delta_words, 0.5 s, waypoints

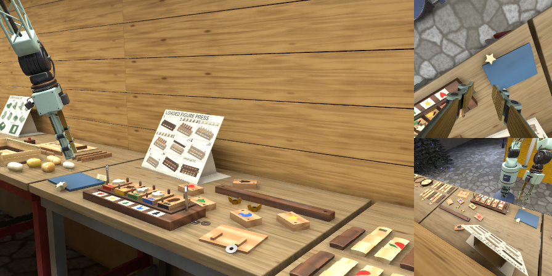R -516 298 1474, 22 96 19, -17 -15 97, 48. Base. Camera 1306, 0 17 98, 100 1 0

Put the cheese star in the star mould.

R left 64 down 54 away 16 tipaway 3 ccw 1 tipright 4 B500500500
